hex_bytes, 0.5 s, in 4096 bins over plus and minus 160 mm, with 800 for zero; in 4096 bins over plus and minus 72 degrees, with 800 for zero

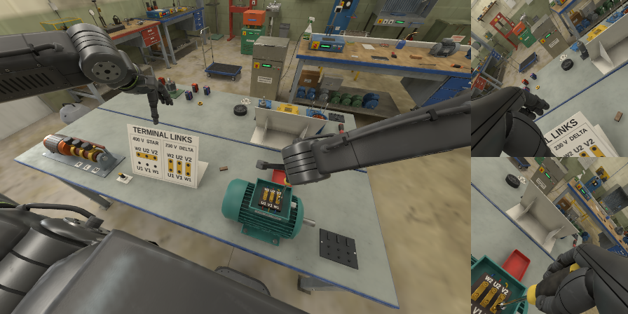R 160 396 257, 7 100 -4, 39 1 92, 22, tips 12 28 104, 18 61 105, 3 65 104, -10 59 102, -23 60 92. L -219 274 411, 0 100 0, -13 0 -99, 81, tips 13 10 103, 18 -89 104, 3 -90 105, -11 -90 102, -24 -88 86. Base. Camera 802, 0 77 64, 100 0 0

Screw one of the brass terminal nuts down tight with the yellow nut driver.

7997E08007A37ED206E988008008008008008008008008008008008008008008007FE7FD802800800800000800800800800800800800800800800800800800800800800800800
